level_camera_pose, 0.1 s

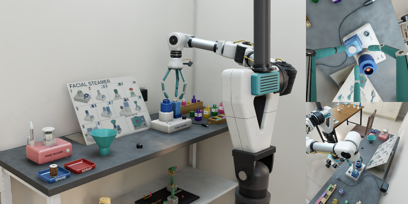R 116 367 1856, -1 100 -1, -25 -1 -97, 64, tips 0 -38 199, 33 19 199, -34 20 199. Camera 533, 0 21 98, 100 0 0
R529592714499600499475499403064t500500500i500500500m500500500

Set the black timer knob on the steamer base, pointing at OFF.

R521585699499600499479498402065t500499501i501500501
